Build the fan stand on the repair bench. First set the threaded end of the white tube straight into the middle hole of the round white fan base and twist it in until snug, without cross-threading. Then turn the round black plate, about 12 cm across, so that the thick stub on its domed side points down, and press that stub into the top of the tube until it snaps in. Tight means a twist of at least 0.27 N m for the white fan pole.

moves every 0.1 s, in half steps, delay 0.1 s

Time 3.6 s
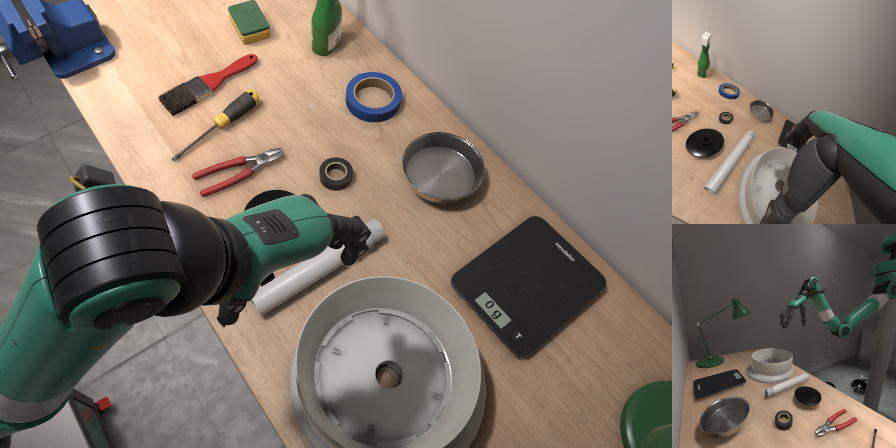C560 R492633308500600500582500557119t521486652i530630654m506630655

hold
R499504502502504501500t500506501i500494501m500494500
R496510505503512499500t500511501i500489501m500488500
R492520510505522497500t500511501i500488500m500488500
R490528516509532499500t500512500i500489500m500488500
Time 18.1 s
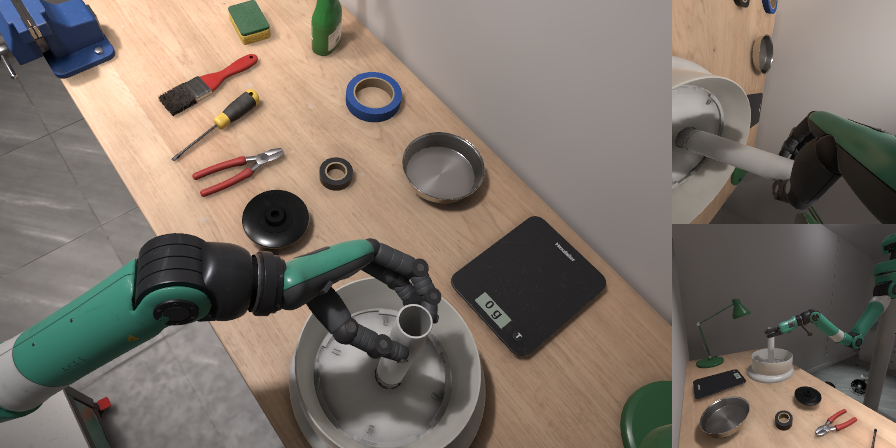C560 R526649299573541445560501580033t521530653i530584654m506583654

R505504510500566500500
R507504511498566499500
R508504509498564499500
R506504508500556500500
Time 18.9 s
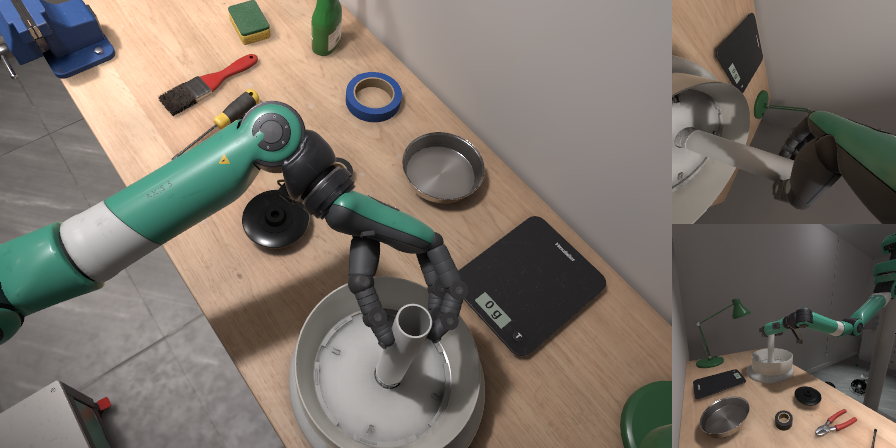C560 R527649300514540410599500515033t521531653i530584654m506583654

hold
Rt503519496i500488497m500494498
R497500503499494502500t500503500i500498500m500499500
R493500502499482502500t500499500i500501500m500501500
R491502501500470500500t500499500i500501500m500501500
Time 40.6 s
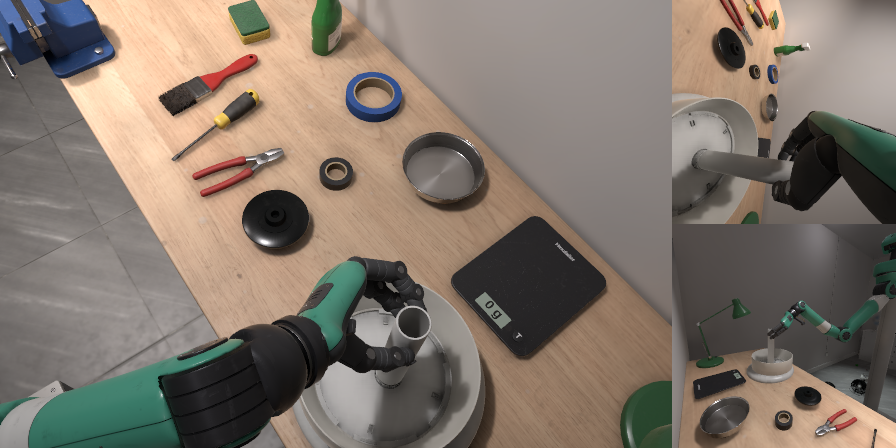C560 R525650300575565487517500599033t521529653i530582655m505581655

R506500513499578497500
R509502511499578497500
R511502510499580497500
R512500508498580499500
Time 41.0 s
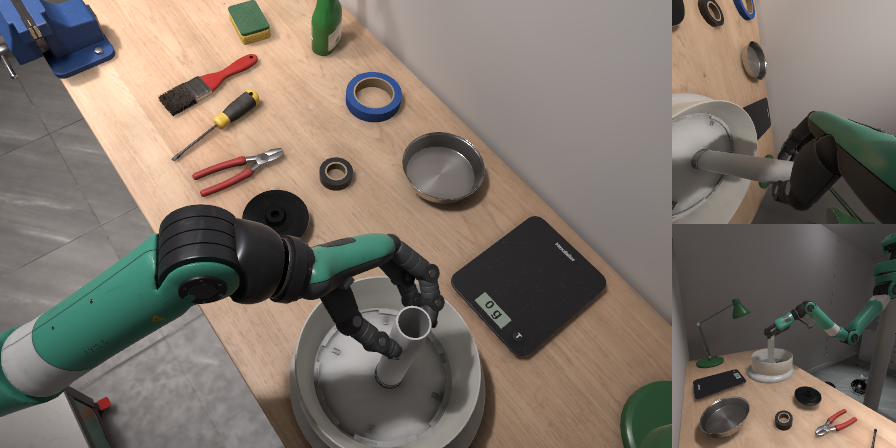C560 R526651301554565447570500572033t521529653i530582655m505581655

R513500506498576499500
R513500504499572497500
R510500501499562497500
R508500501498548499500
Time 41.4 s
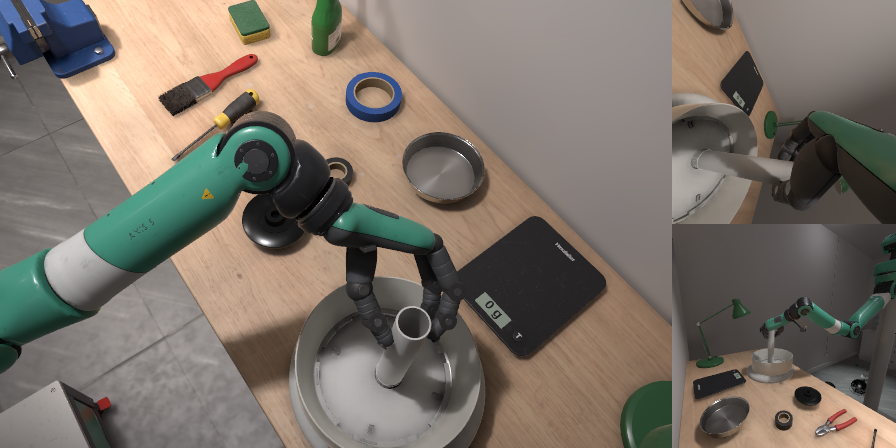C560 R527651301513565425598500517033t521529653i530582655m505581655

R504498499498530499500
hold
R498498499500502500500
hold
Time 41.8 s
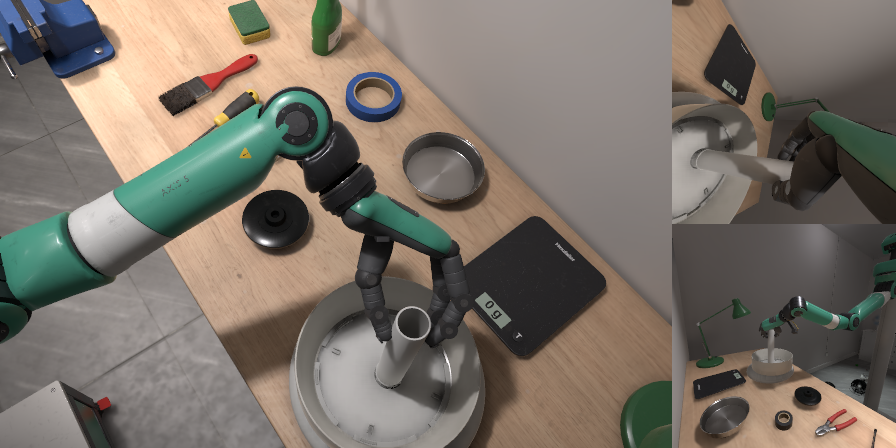C560 R527651301503564423600500504033t521529653i530582655m505582655

hold
R498498499500498500500t502517497i500488497m501494498
R498498499500492500500t500499500i500499500m500499500
R496498501500480500500i500501500m500501500
R494498500500466500500t499499500i500501500m500502500
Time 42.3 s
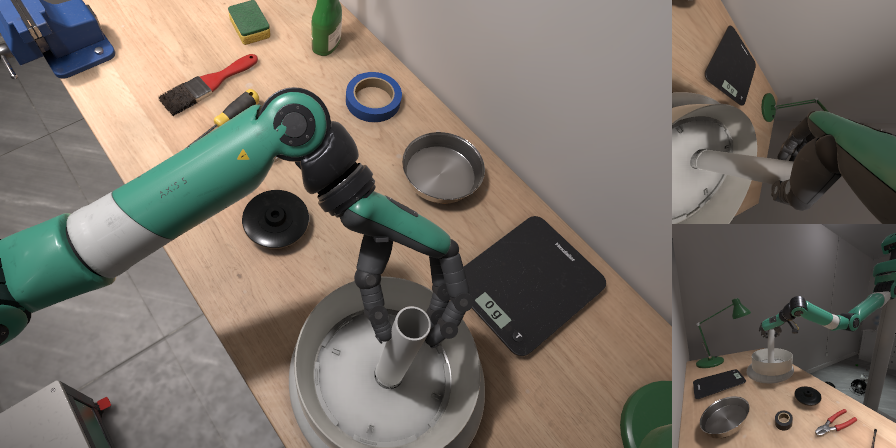C560 R527651301505565424600500506034t521528653i530582655m506582656

R490500499500448500500t500499499i500502499m500502499
R487502496499432502500t500498499i500502499m500502499
R486502491499424502500t500495500i500507500m500507500
R489500490500420500500t500497501m500506500
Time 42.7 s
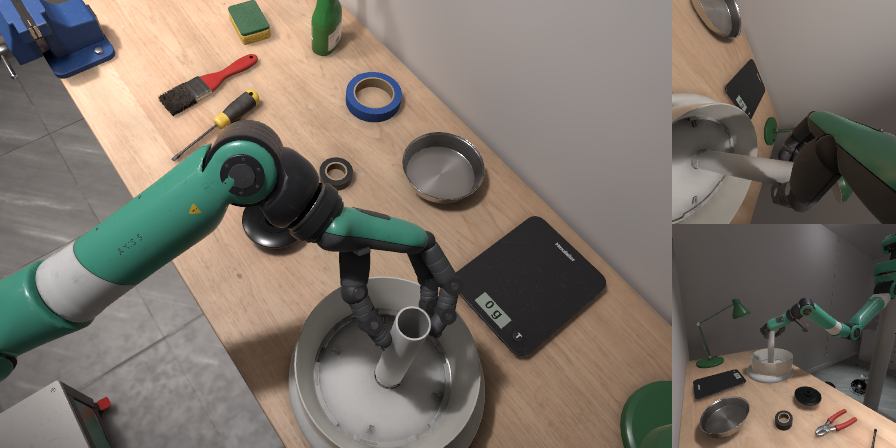C560 R526651301532565431590500543039t521526653i530585655m505585655

R489500490500420500500t500500501i500504500
R491500489500422500500t500503500m500500499
R494500487502424501500t500503500
R496500486502422501500i500499500
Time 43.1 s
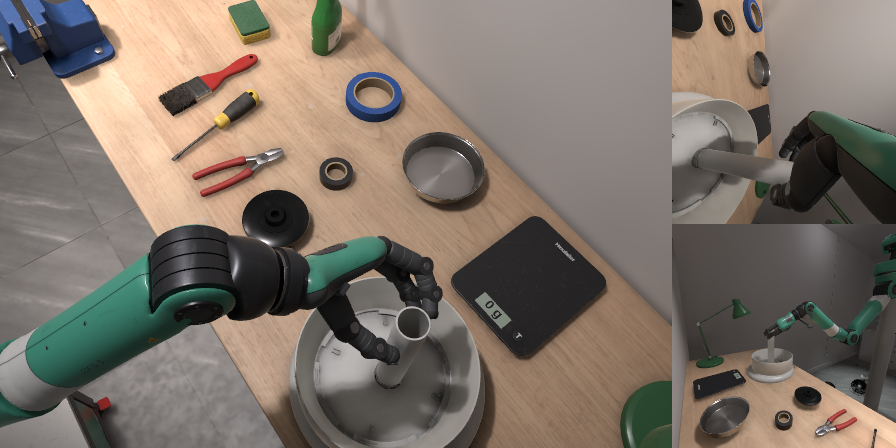C560 R525650300566564461550501587046t521524653i530590655m505590655

R499500483501416503500
R500500481501410503500
R502498482501414503500
R505498485501424503500
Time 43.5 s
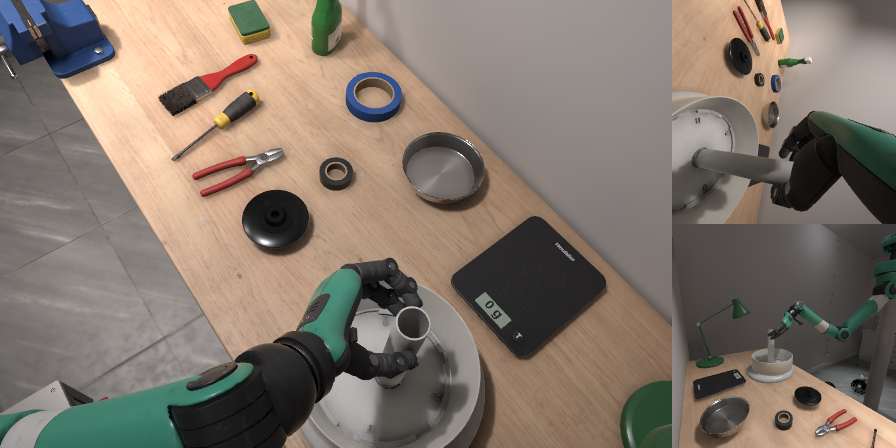C560 R525651299576564508489501599044t521525653i530590655m505590654

R506498487501432503500t500503500i500497500m500498500
R505498491501446503500t500505500i500494500m500495500
R502498494501460503500t500505500i500494500
R501498498499478502500t500500499i500494500m500495500
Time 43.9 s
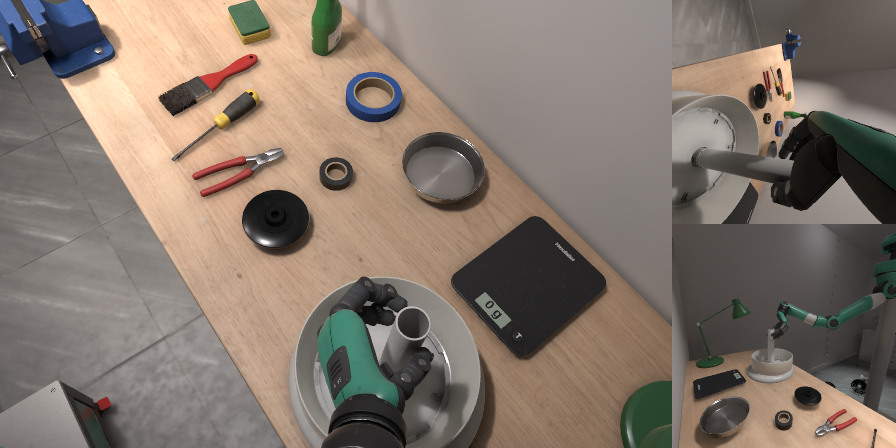C560 R525651298562564545442500581039t522527653i530587655m505588654

Ri500494500m500495500
R499500502499502502500i500499499m500495500
R500500500500506500500t499500500m500495500
R499500502500516500500t500511499i499491498m500498499
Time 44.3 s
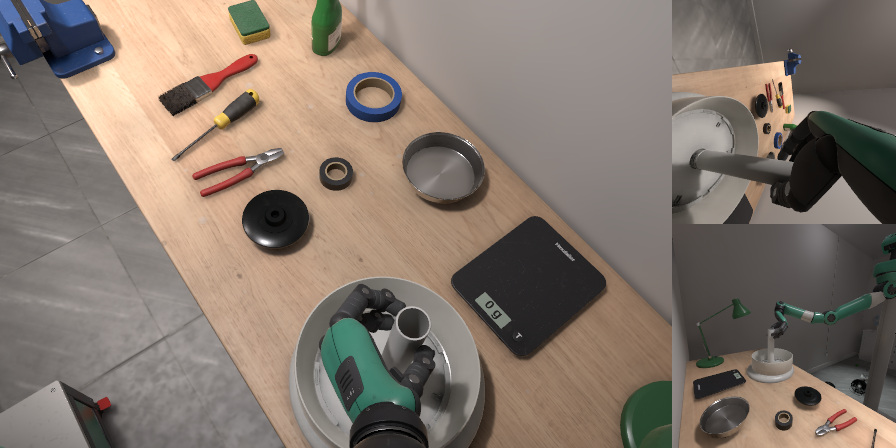C560 R525650298557564551434499575036t522525653i530582655m505582655

R499502504500530500500t501523495i499483496m501494497
R497502508498548499500t503534491i499477493m501490496
R496502511500560500500m501490496
R497502514500568500500i499476492m500489496
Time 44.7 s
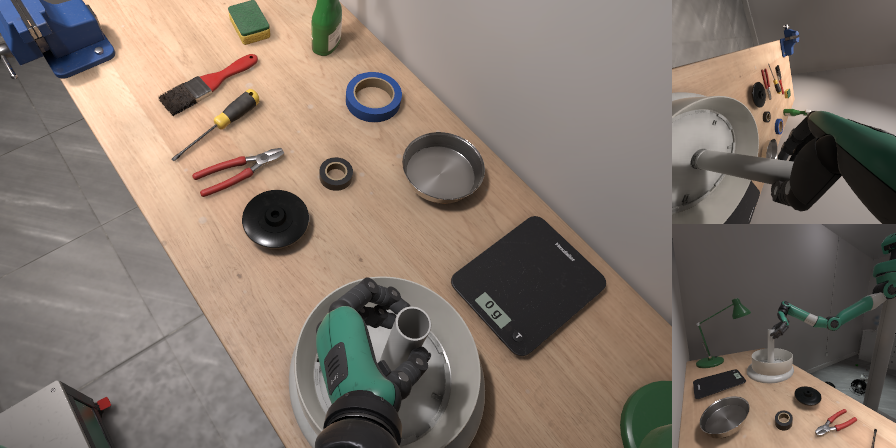C560 R525650298567565536453500588033t522528653i530581655m506582654

R499502515500578500500t503533490
R501502515501586498500
R503502516499584497500
R506502515499580497500
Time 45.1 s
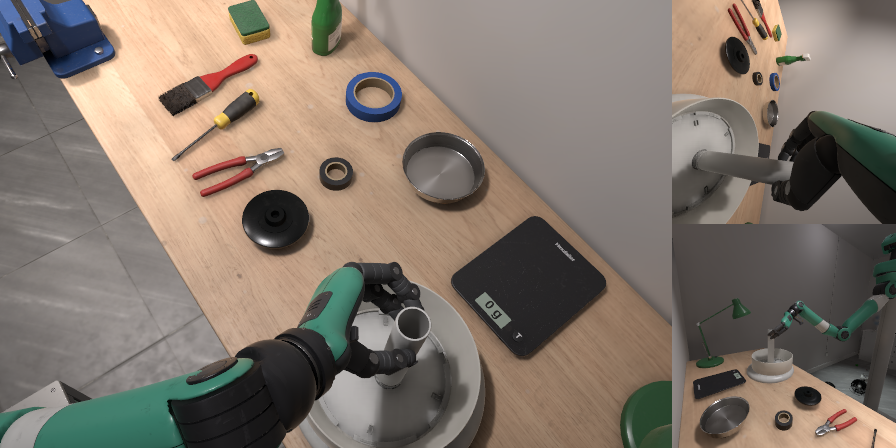C560 R525651299575566493509500600032t521528653i529581655m505581654

R508502513499580497500
R509502511499578497500
R509502510499580497500
R512500508499582497500
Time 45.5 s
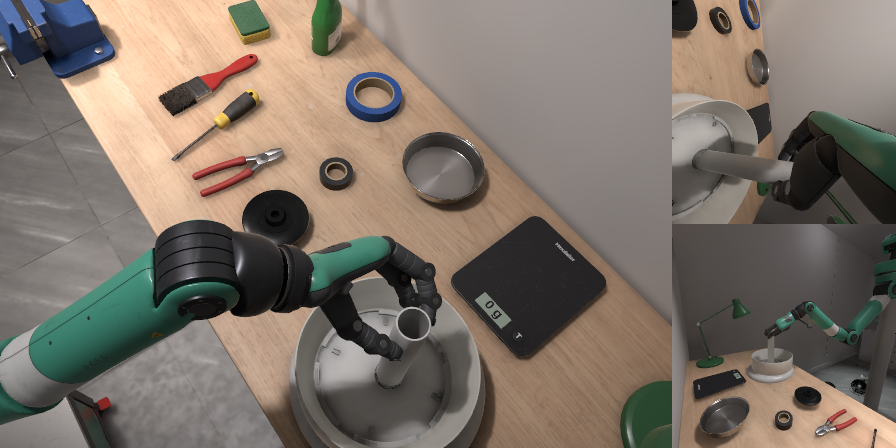C560 R526651300558565451564500577032t521528653i529581655m505581654

R513500506498576499500
R511500504498570499500
R510500501498562499500
R508500501498548499500
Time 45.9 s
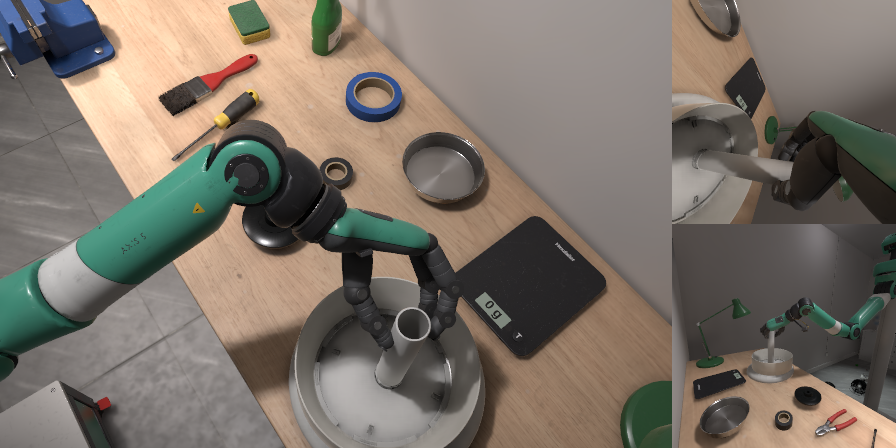C560 R527651301521565427596500529032t521528653i529581655m505582654

R504498501498530499500
R500498500
R498498499500502500500
hold
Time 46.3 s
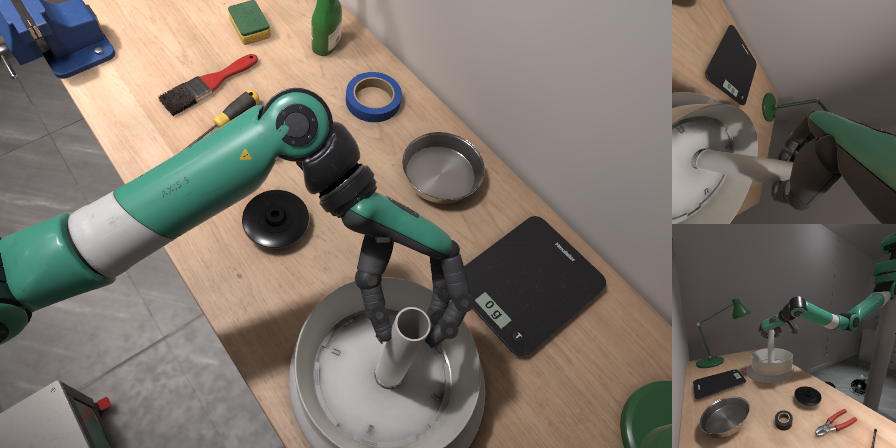C560 R528651301503564424600500504032t521529653i529581655m505582654

hold
Rt502517496i500488497m501494498
R498498499500494500500t499500500i500499500m500499500
R496498501500482500500t500499500i500501500m500501500
R492498499498468499500t500499500i500501500m500502500
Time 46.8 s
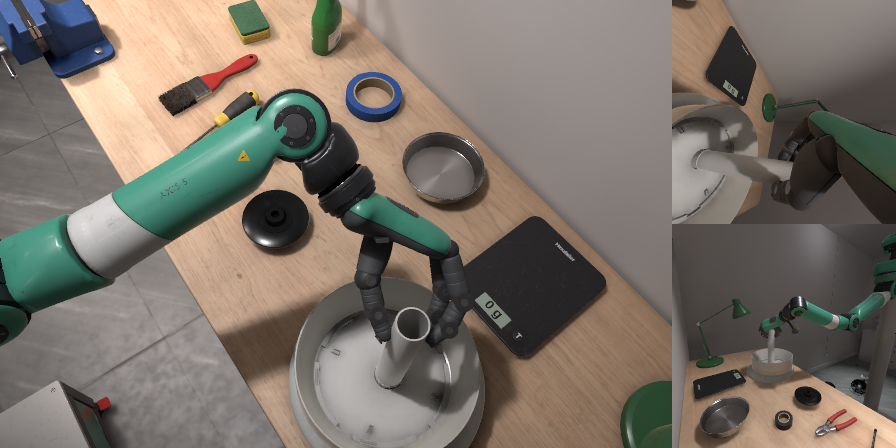C560 R528651301505565424600500506034t522528653i529582655m505582655

R488500498500448500500t500499500i500501500
R487502496499432502500t499498500i500502500m500502500
R486502491500424500500t499495500i500508499m500507499
R489500490500420500500t500498500i500508499m500507499
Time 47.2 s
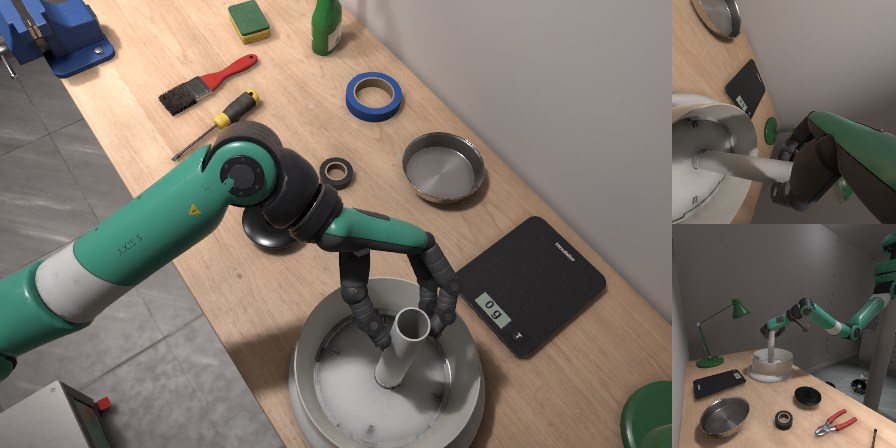C560 R526651301532565431590500543039t522526653i529584655m505585655

R489500488500420500500t500501500i501504500m500504500
R491500489500422500500
R494502487502424501500t500502500
R497502484501422503500
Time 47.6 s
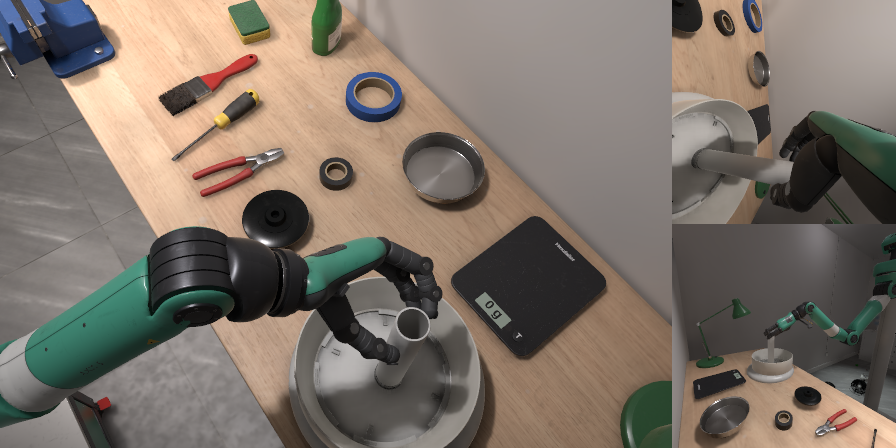C560 R525651300567564461550500587046t521525653i530591655m505591655

R499502483501416503500t500501500
R502500482501410503500
R504500482501414503500
R505498485501424503500
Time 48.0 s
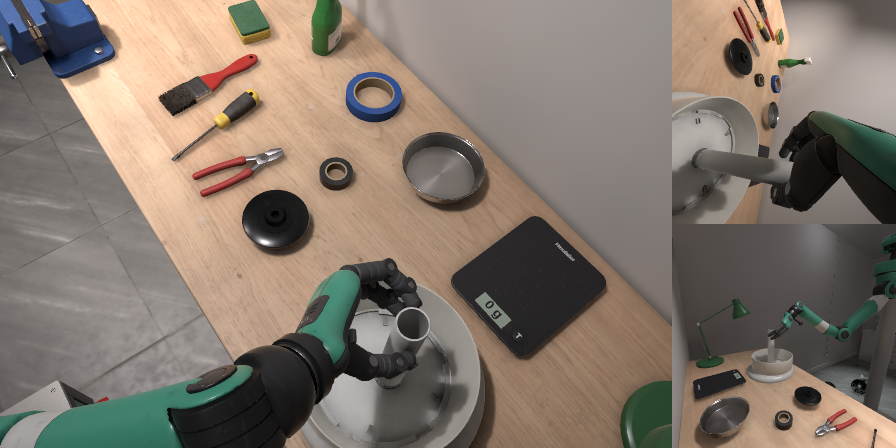C560 R525651299576564508489501599045t522525653i530590655m505591655

R504498487501434503500i500496500m501497500
R503498491501446503500i500493500m501494500
R504498495499460502500i500493500
R501498496499480502500i500493500m500495500
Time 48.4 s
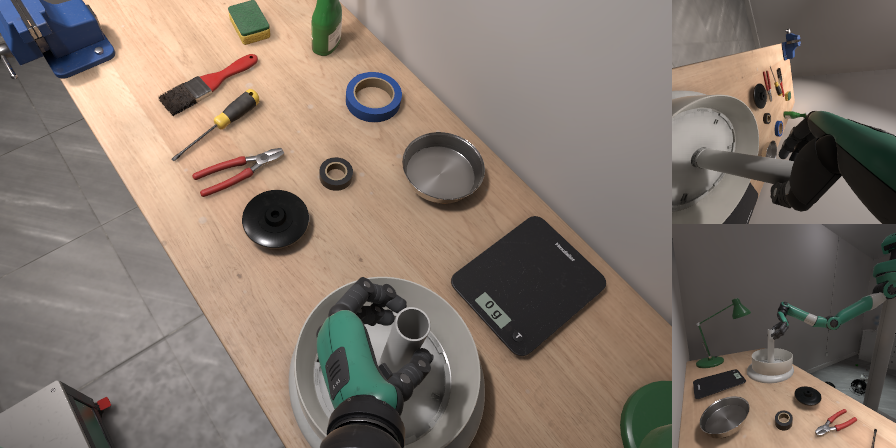C560 R525651298563564545441500581041t522526653i530587655m506588655

Ri500493500m500495500
R500500500i500498499m500495500
R500502500497504501500m500494500
R500502500498516499500t500506499i500493498m500499499
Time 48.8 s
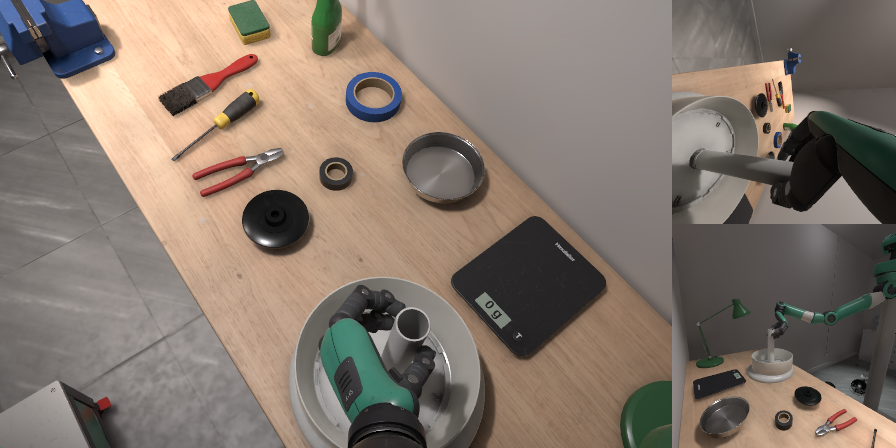C560 R525651298558564551434500575037t521525653i530582656m506582655

R499502504500530500500t501519496i499484496m500495497
R497502508500548500500t503530493i499477494m500491496
R497502509500562500500t504534491i499475492m500489496
R496502513500568500500
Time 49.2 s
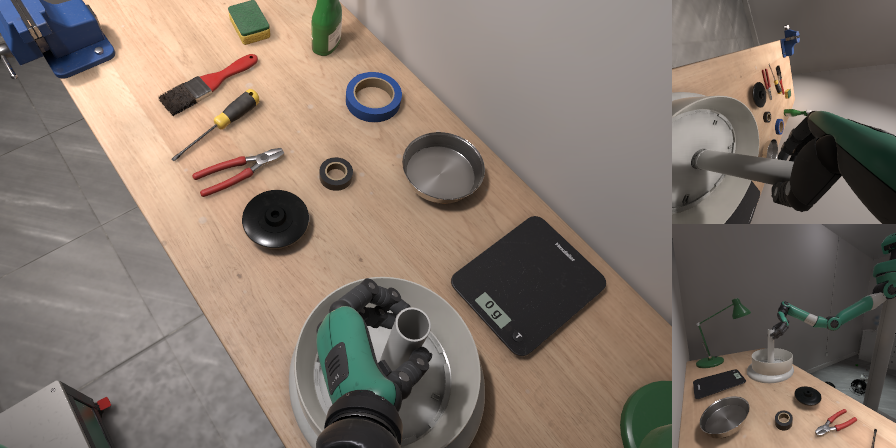C560 R525651298567565536453500588033t521527653i530581655m506581654

R499502515501578498500t504533490
R501502515501586498500
R501502515501586498500
R504502514499582497500
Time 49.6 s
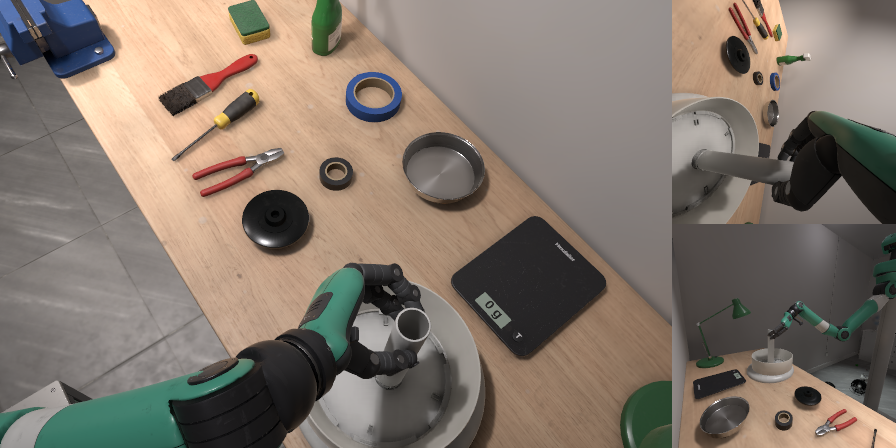C560 R525651299575565493509500600033t521527653i530581655m505580654

R506500513499578497500
R506500513499578497500
R509502511499580497500
R509500510499580497500
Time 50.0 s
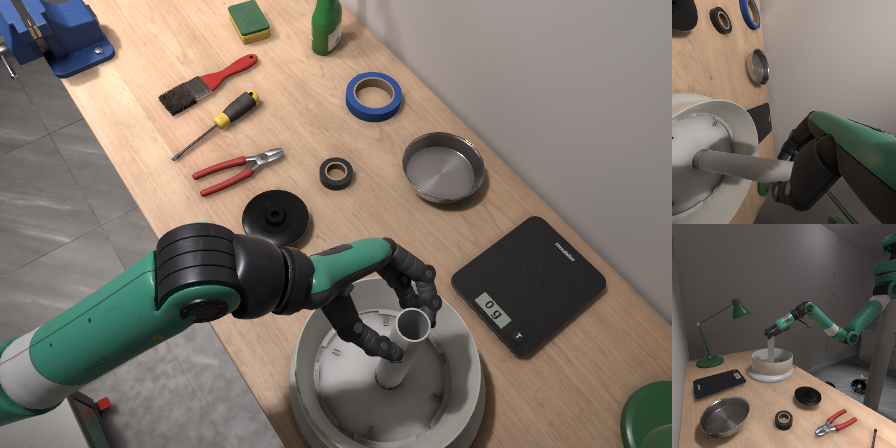C560 R526651300558565451564500577033t521528653i530581655m505580654

R510500508498576499500
R511500506498572499500
R509500505499562497500
R507500504499548497500
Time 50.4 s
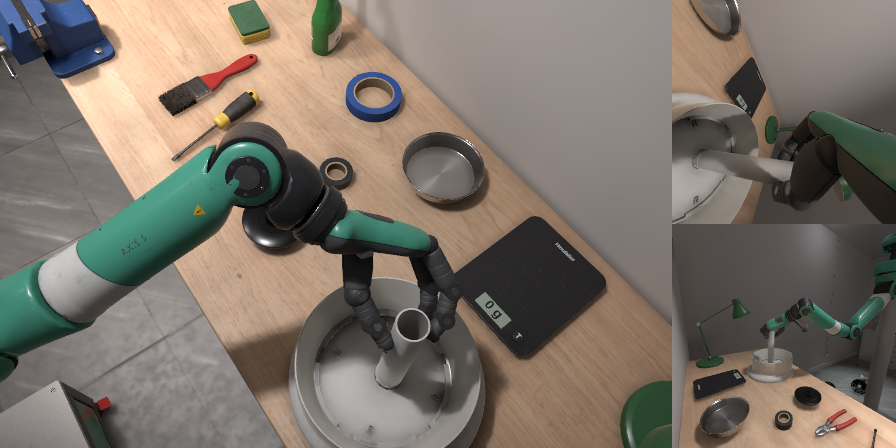C560 R527651300521565427596501528033t521528653i530581655m505581654

R503498503498530499500
R499498502498514499500
hold
R497498501500500500500
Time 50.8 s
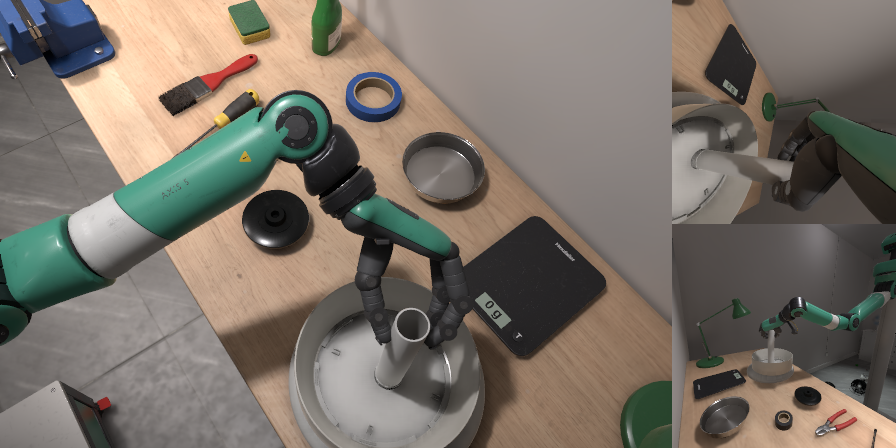C560 R528651300503564423600500504033t521528653i530581655m505581655

hold
R499498502500498500500t502517497i500487497m500495498
R497498501t499500500i500499500m500499500
R495498503500488500500t500499500i500501500m500501500
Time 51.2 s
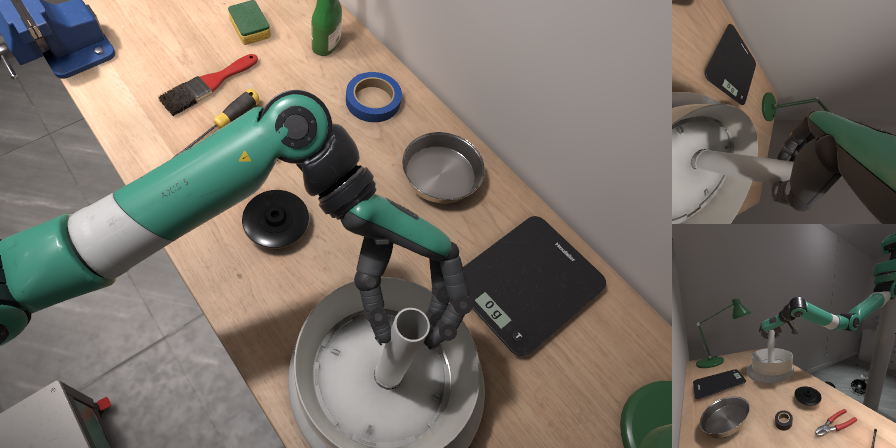C560 R528651300504565424600500504033t521528653i530581655m505581655

R493498502499472502500t500499500i500501500m500501500
R492500499499456502500t500498499i500501499m500502499
R488500498500440500500t500497499i500502499m500502499
R487500496500430500500t500495500i500508499m500508499
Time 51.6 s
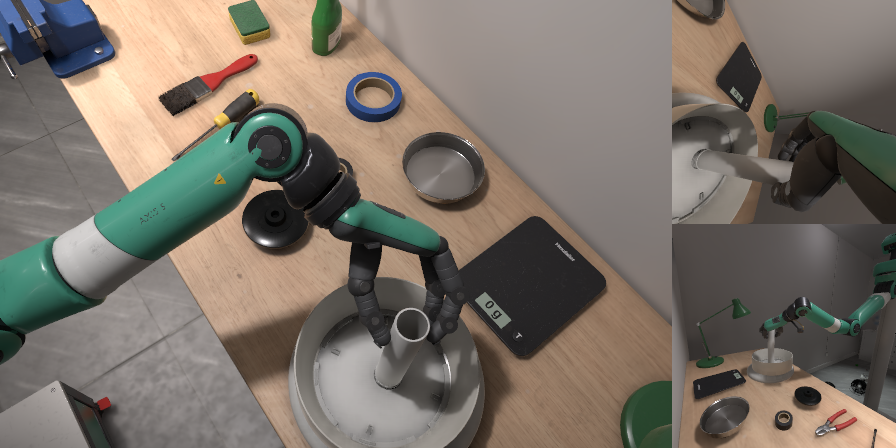C560 R527651301518565426597500524038t521525653i530584656m505583655

R489500490500426500500t500498501i500507500m500506500
R489502488500422500500t501501501i500504500
R489500488500422500500t501504500
R492500487500422500500
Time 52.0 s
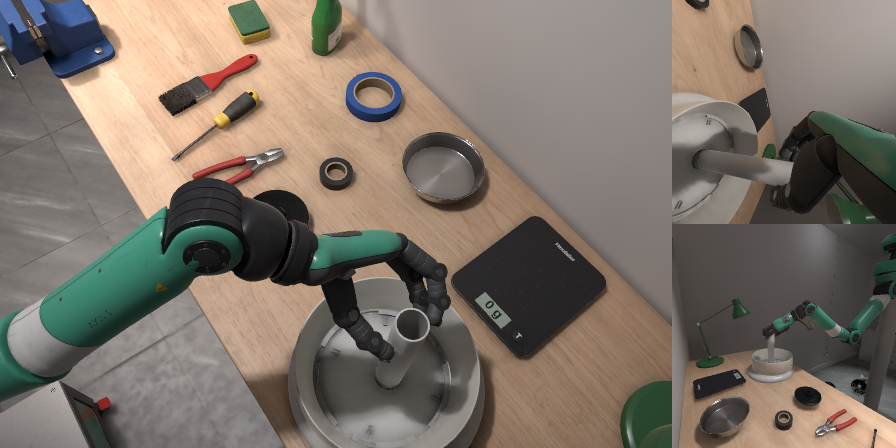C560 R526651300556564447569500573047t521522653i530591655m505590654

R494502485502420501500
R497502484501420503500
R501500484501416503500t500501500
R502500482501410503500
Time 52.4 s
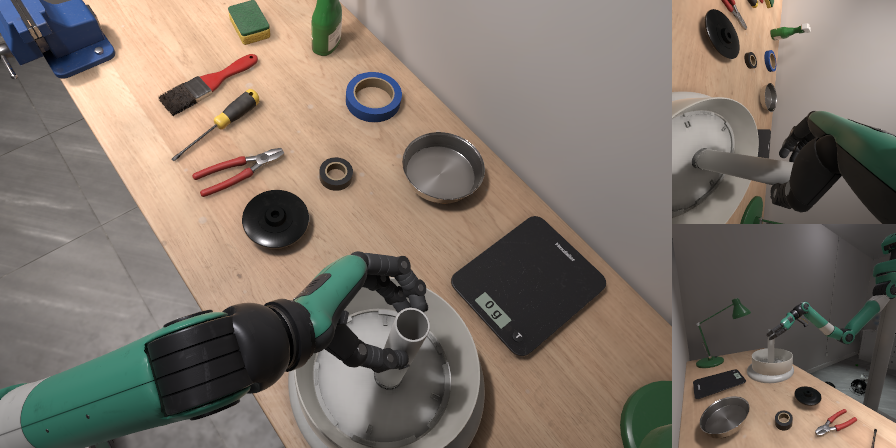C560 R525651300576564488515501599045t522525653i530590655m505590655

R505498480501414503500
R505498485501428503500t499502500
R506500489501440503500
R505500491501450503500t499500500i500494500m501495500
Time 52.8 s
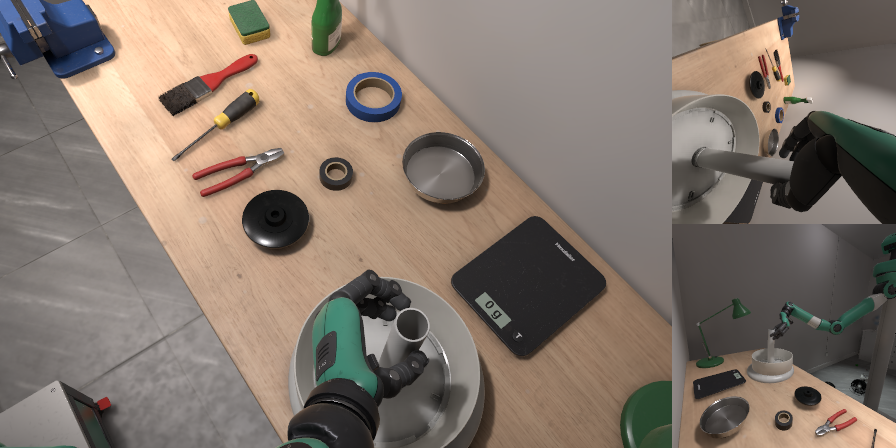C560 R525651298569564535454501589044t522525653i530590655m505590655

R504498493499460502500t500499500
R501498496499476502500i500494500m500495500
Ri500494500m500495500
Ri500494500m500495500
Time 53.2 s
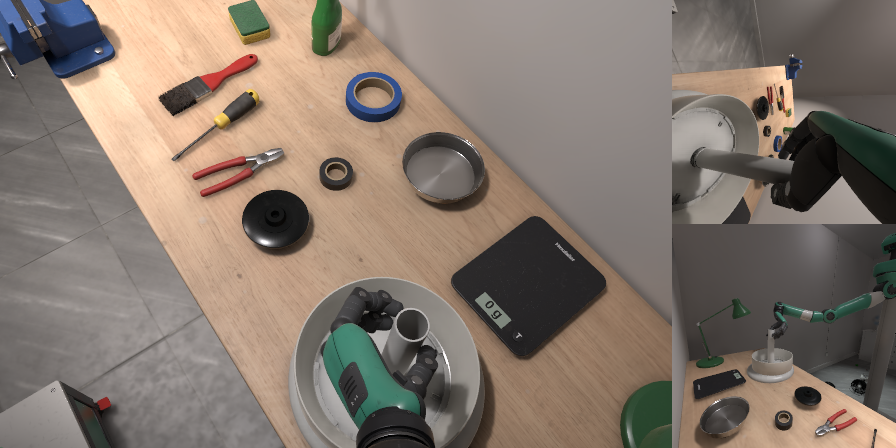C560 R525651298555564554430500571039t521525653i530585655m506585655

R500500500497502501500i500498500m500495500
R500500500497510501500m500498500
R499502502500520500500t502517497i500488496m500495498
R498502506500534500500t503533491i499477492m500490495
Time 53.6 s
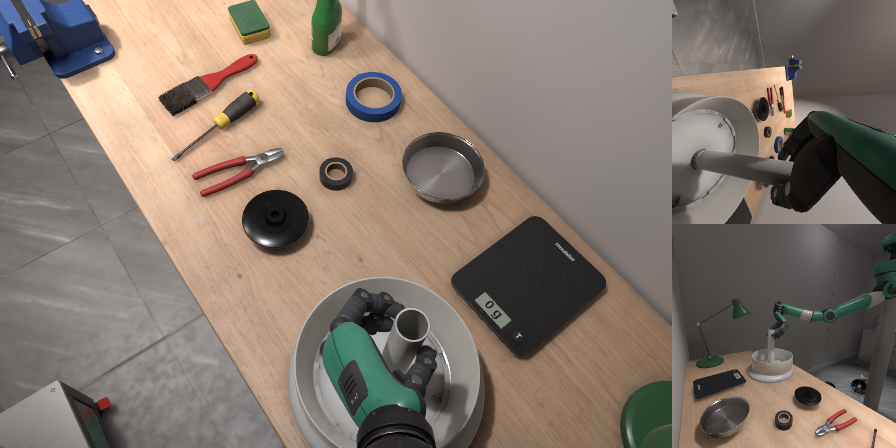C560 R525651298556565552432500573037t521524653i530582655m506581655

R497502508500550500500t505544485i499470488m501485494
R497504509501558498500m501486494
R498504512501570498500t505543485i500470488m501485494
R499506516500584500500
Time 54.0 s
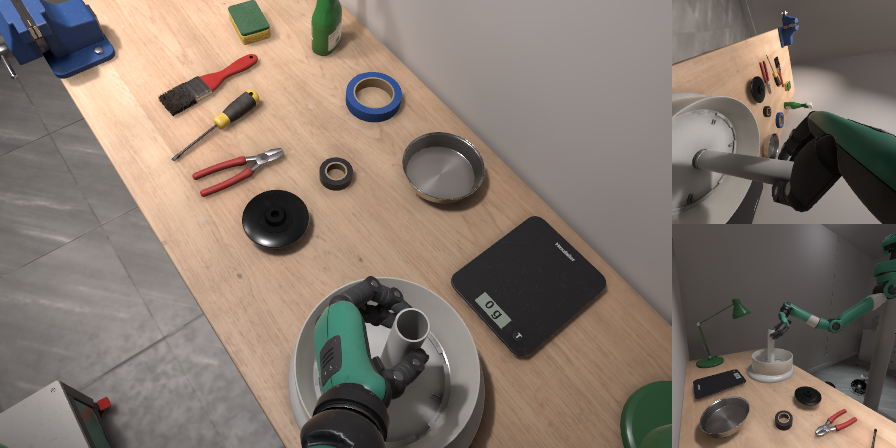C560 R525651298570565530460500592032t521528653i529581654m506581654

R501506517501588498500
R503508516501584498500
R504508514501580498500
R504508512499578497500
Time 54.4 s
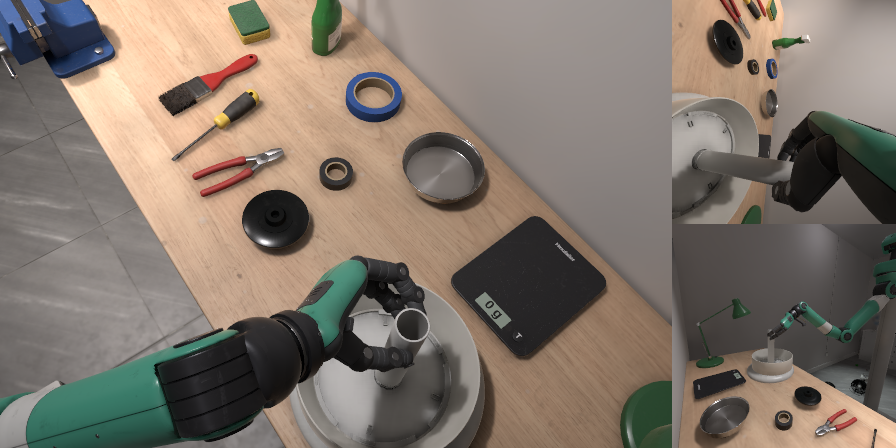C560 R525652300574565483522500597032t520527653i530580654m506580654

R505508510499568497500
R504508508498554499500
R503506503498534499500
R499506502498516499500t508544484i499472489
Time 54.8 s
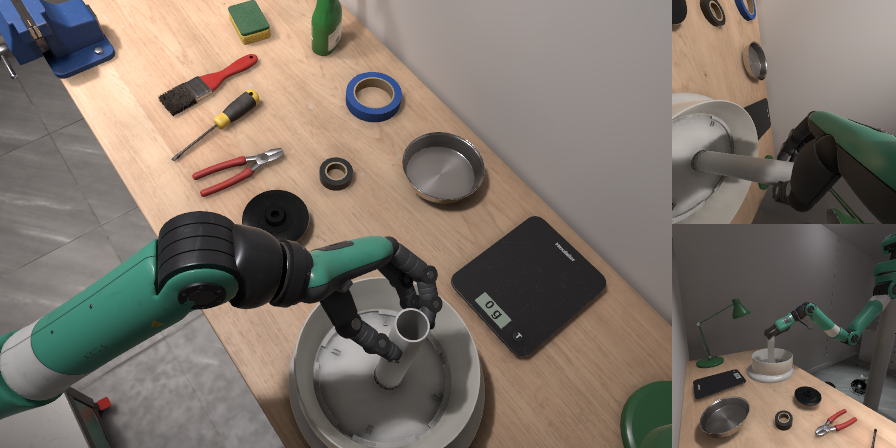C560 R526652300557565449567499575032t519527653i530579654m506580654

hold
R498506499
hold
R500508500499514504500
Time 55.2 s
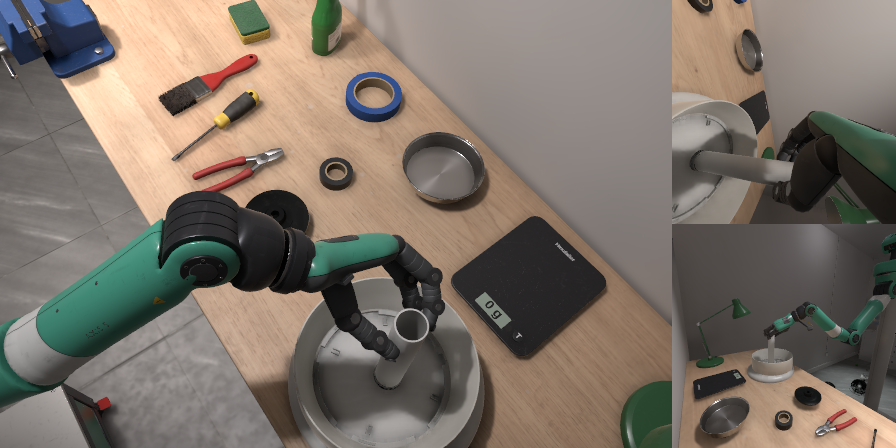C560 R526652300555564446571499570032t519527653i532578654m506580654

R505508504499538504500
R505508504497544501500t509545484i497473490m500486495
R501506503497524501500
R498506499
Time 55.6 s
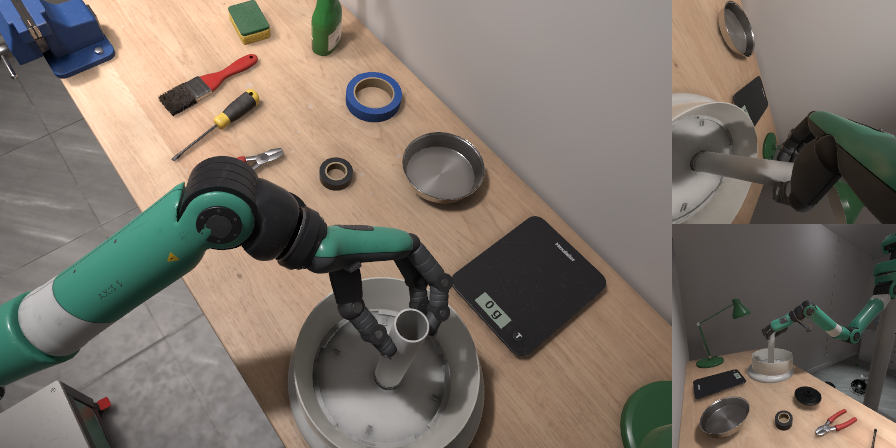C560 R527652301542564436584499554032t518526653i530578654m506580653

hold
Rt512546483i500474490m501487495
R500506500497512501500
R502506501499528502500
R502506501499528502500
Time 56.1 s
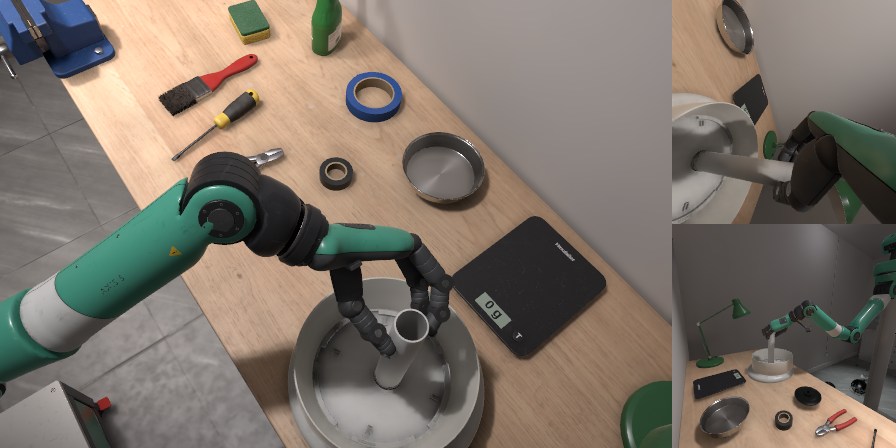C560 R527652301540564435586499551032t518526653i530578654m506580654

R500506500497516501500
hold
hold
R499500497499502502500t510535491i499481494m500490497
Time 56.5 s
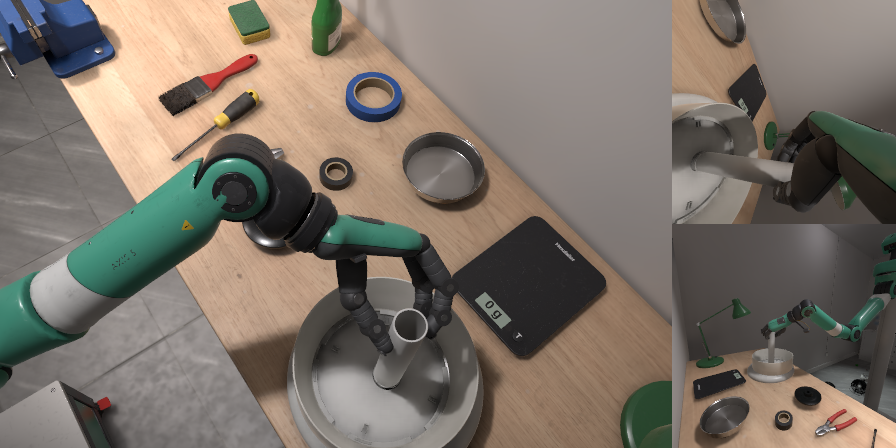C560 R527652301532565431591499542032t518526653i530577654m506579653

R498496499499500502500t504513498i500493498m500497499
R497496501t500499500i500501500m500501500
R497494503t499500500i500499500m501500500
R493492508499502502500t499500500i499500500m500500499
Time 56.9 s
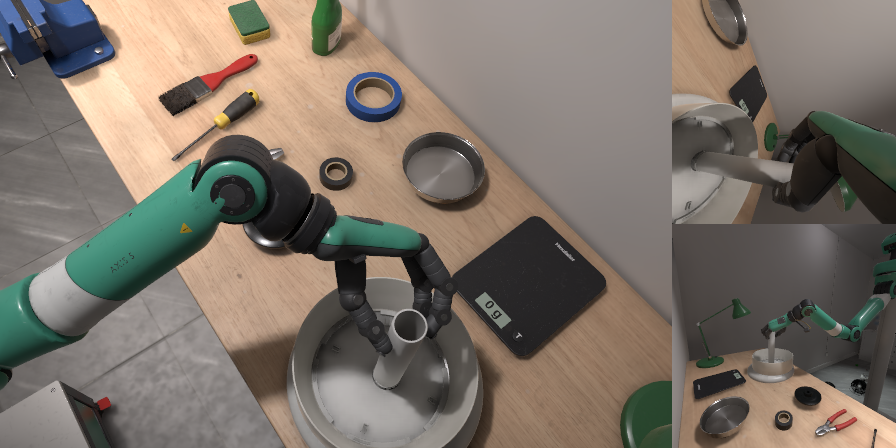C560 R526652301533565431590500543035t518524654i530579654m506580654

R491488514503498503500t499500499i500500499m500500499
R485480525509496505500t500496499i500504499m500503499
R478474533513494506500t502494499i500512500m500511500
R471474543516490510500t503492500i500517501m500517501
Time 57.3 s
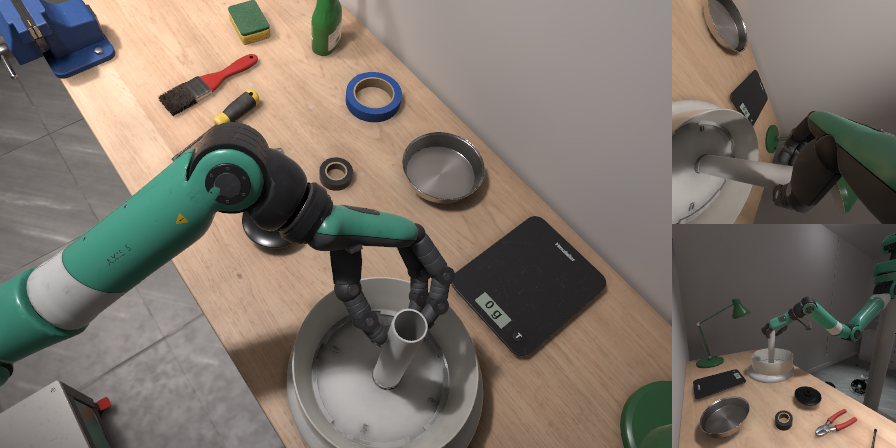C560 R524649304532568434590500544038t517523653i530580653m506583653

R466476550519488513500t503490500i500519501m500518501
R462478555521486513500t502488501i500518501m500517501
R463482553521486513500t501485500i500518500m500517500
R471490541518490510500t501484500i500517500m500517500
